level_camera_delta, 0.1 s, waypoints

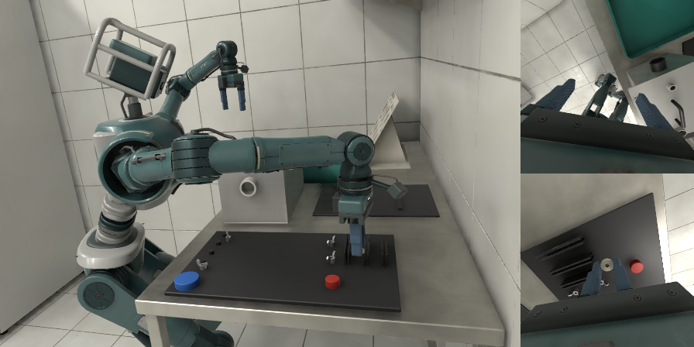R 164 392 754, 0 100 0, -41 0 -91, 22. L -118 162 1518, 0 100 0, 59 0 -80, 110. Base. Camera 464, -3 27 96, 99 10 0

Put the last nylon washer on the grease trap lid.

R496488537500492501479 L500501499500501501500
